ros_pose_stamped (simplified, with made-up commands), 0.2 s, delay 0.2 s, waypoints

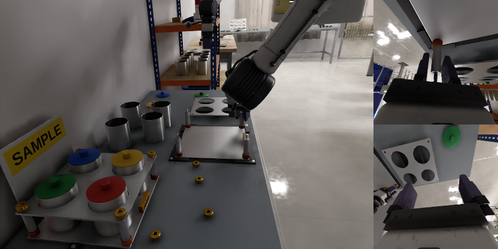R 324 -394 316, 3 -5 -100, -15 -99 4, 94. L 207 -32 63, -21 -27 -94, 78 -62 0, 29. Base. Camera 421 908 471, 3 -91 -42, -100 0 -5
right_pose: {position: {x: 0.3243, y: -0.3943, z: 0.3161}, orientation: {x: 0.997, y: -0.075, z: 0.019, w: 0.021}}
right_gripper: {position: 0.0940}
left_pose: {position: {x: 0.2071, y: -0.0323, z: 0.0626}, orientation: {x: 0.887, y: 0.427, z: -0.157, w: 0.076}}
left_gripper: {position: 0.0294}
base: {forward: 0.0000, left: 0.0000, turn_left: 0.000}

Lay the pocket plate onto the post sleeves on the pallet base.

right_pose: {position: {x: 0.3081, y: -0.4234, z: 0.2784}, orientation: {x: 0.992, y: -0.119, z: 0.020, w: 0.028}}
left_pose: {position: {x: 0.2077, y: -0.0322, z: 0.0631}, orientation: {x: 0.884, y: 0.434, z: -0.157, w: 0.074}}
base: {forward: 0.0000, left: 0.0002, turn_left: 0.000}
